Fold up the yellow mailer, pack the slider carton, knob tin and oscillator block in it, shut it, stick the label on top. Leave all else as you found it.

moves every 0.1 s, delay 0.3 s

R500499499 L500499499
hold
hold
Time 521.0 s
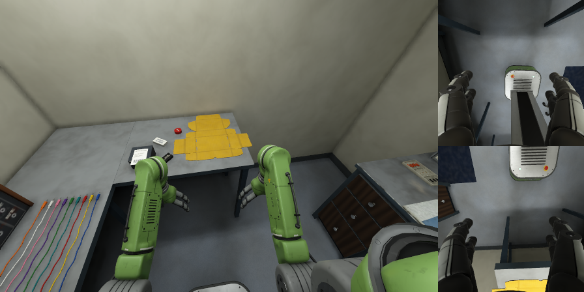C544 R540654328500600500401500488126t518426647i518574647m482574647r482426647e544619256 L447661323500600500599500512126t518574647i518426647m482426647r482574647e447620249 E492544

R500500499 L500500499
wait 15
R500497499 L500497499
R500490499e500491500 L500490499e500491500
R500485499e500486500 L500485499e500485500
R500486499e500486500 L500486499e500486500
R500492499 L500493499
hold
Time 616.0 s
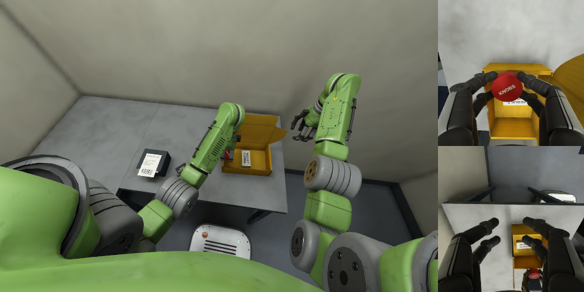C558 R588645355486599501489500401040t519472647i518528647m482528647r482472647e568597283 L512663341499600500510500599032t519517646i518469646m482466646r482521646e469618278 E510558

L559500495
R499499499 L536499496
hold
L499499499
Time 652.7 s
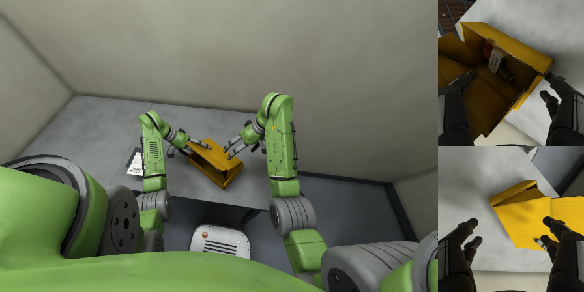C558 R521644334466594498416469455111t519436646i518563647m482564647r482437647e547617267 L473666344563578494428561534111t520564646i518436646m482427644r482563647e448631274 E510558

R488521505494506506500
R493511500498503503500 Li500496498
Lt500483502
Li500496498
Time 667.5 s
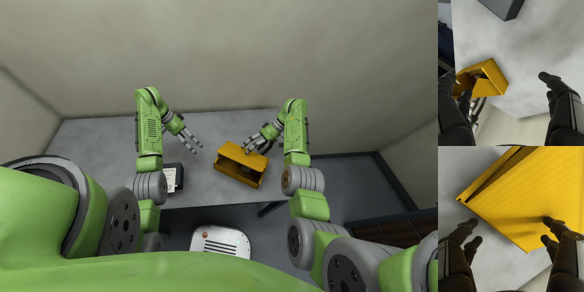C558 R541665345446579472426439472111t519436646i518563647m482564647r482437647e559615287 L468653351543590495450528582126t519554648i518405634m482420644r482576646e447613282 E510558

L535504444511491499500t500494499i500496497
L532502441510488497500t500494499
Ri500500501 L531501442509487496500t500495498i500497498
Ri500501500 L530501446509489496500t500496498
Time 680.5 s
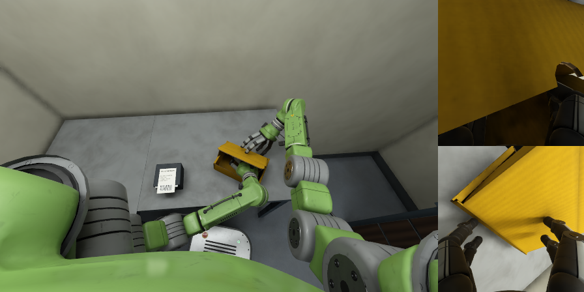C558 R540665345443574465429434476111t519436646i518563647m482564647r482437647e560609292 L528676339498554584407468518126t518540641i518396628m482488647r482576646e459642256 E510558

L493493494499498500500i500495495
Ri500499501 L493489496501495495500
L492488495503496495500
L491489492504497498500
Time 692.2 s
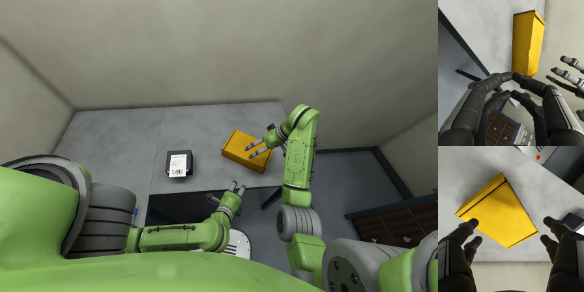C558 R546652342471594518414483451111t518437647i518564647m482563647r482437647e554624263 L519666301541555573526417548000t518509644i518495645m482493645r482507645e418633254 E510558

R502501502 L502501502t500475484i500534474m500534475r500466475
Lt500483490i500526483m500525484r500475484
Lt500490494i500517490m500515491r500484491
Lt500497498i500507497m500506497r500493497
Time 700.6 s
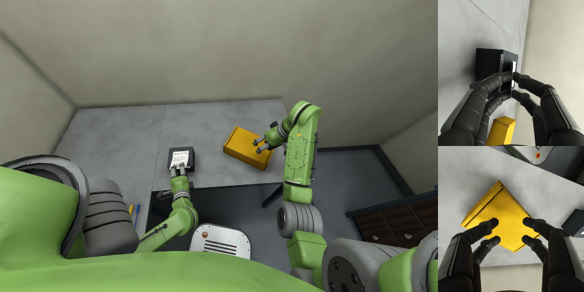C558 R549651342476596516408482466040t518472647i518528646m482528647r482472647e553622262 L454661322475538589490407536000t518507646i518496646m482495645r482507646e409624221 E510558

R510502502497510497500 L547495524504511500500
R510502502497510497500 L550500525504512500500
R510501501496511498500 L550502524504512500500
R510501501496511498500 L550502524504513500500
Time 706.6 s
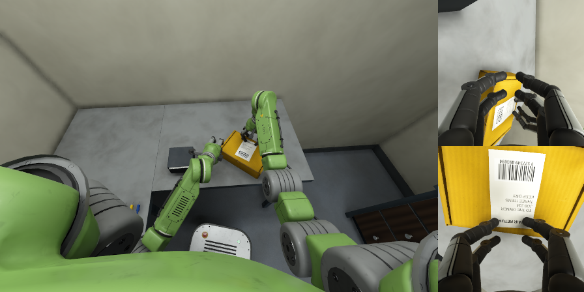C558 R541668363500600501410500543039t518472646i518527646m482528646r482472647e546619287 L497658348523561576517421558014t518515647i518485646m482486646r482515646e442637237 E510558

R501500498m500502501 L494499500498501501500
R500496497t500498501 L486497501497503501500
R498490495500502500500m500500501 L483496501497504502500
R495485490500504500500t500500499i500499500m500499500 L482496500497504502500
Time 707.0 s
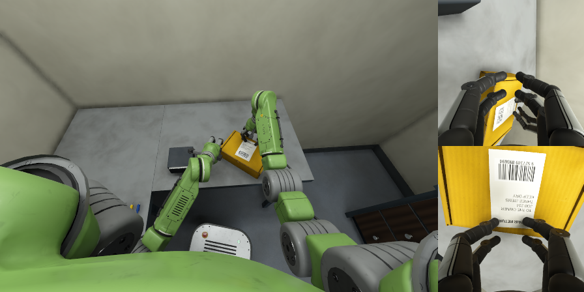C558 R541668363500600501410500543039t518473647i518528646m482528646r482472647e546619287 L496658348523562575518421559014t518515647i518485646m482485647r482515646e442637238 E510558

R488488477500505500500t500501499 L482496499496503501500
R481496465500506500500 L483496499496503501500
R480502466500505500500 L483497500496503502500
R482506472500504500500 L484497501497503502500
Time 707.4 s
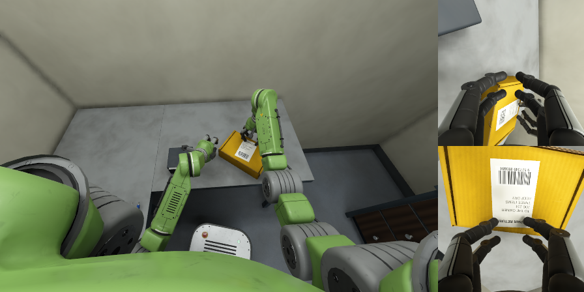C558 R540664360500600500411500545042t518471647i518529647m482529647r482472647e545618285 L489657348525566571523425562014t518515647i518485646m482485647r482515646e444636235 E510558

R489509484499503500500 L490498501498502501500
R496511494 L497499500
R499511498
R500509499
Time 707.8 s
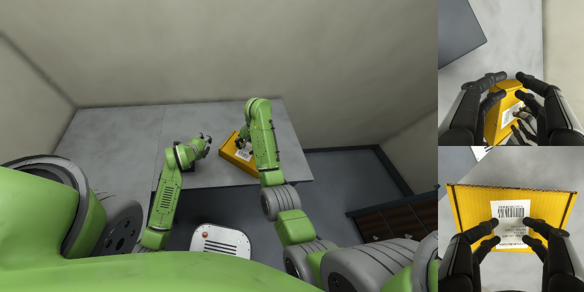C558 R532664347500600501415500552040t518472646i518528647m482528647r482472647e543624274 L482655349527570566528429564014t518515647i518485646m482485647r482515646e447635236 E510558

R501505498
hold
hold
R500503499
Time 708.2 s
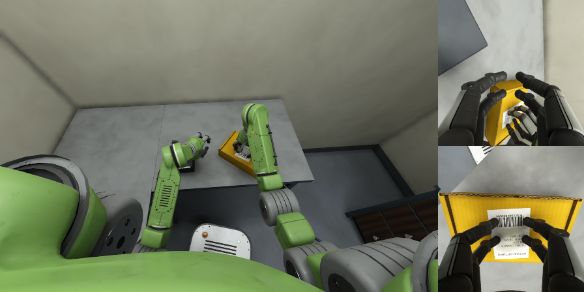C558 R531668346500600501415500553040t518472646i518528647m482527646r482472646e542626272 L481655349528571565528429565014t518515647i518485646m482485647r482515646e448635236 E510558

R500495498
R502485498r500500501
R510473495e504483498 Le500501500
R519467490e507476492 Le500502500
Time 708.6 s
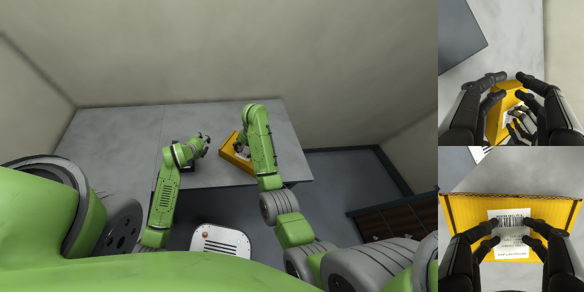C558 R531668346500600501415500553040t518472646i518528647m482528647r482472646e542626272 L481655349527571565528429565014t518515647i518485646m482485647r482515646e448635237 E510558

R529468484
R534472480
R523483486
hold
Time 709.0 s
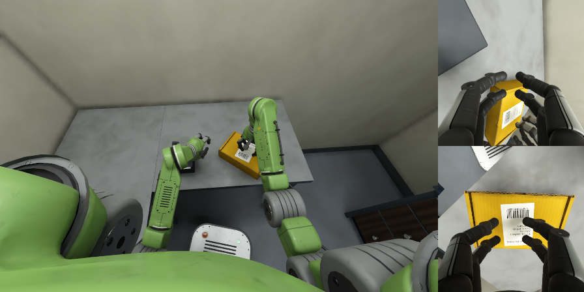C558 R537658343500600501415500553040t518472646i518528647m482528647r482472647e544621270 L481657348528571565528429565014t518515647i518485646m482485647r482515646e448638236 E510558

R501500500
hold
hold
hold
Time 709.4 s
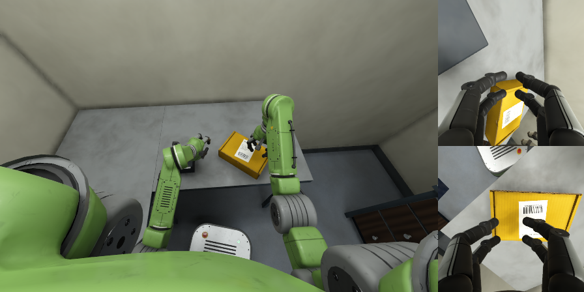C558 R544652339500600500415500553040t518472646i518528647m482528647r482472647e547616267 L481657349527571565528429565014t518515647i518485646m482485647r482515646e447638237 E510558

L500499497
hold
hold
hold
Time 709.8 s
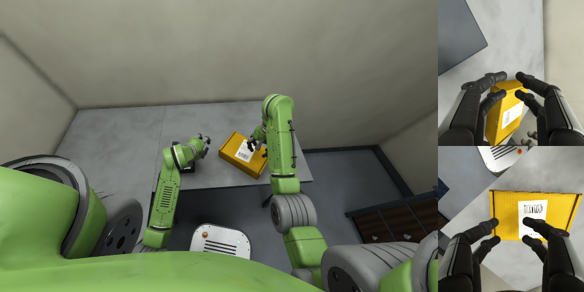C558 R544652339500600500415500553040t518472646i518528647m482528647r482472647e547616266 L481657348527571565528429565014t518515647i518485646m482485647r482515646e448638236 E510558

hold
hold
hold
hold
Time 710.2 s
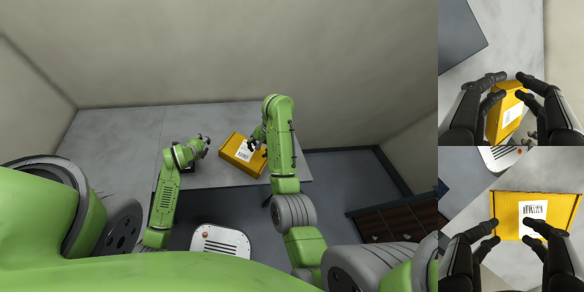C558 R544652339500600500415500553040t518472646i518528647m482528647r482472647e547616266 L481657348527571565528429565014t518515647i518485646m482485647r482515646e448638236 E510558

hold
hold
hold
hold
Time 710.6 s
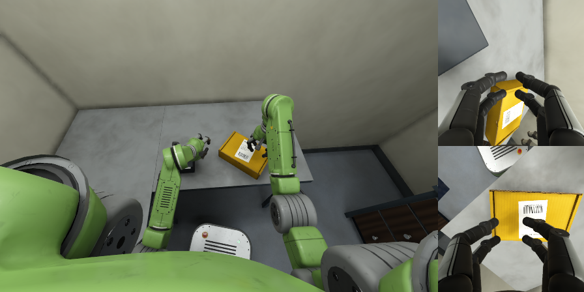C558 R544652339500600500415500553040t518472646i518528647m482528647r482472647e547616266 L481657348527571565528429565014t518515647i518485646m482485647r482515646e448638236 E510558

hold
hold
hold
hold
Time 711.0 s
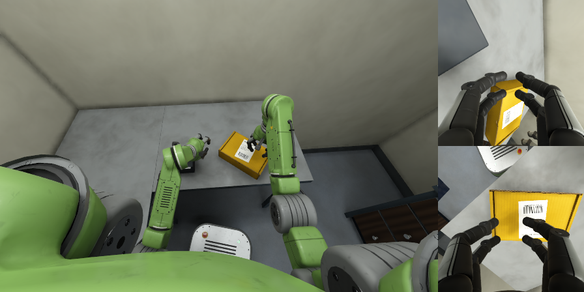C558 R544652339500600500415500553040t518472646i518528647m482528647r482472647e547616266 L481657348527571565528429565014t518515647i518485646m482485647r482515646e448638236 E510558

done
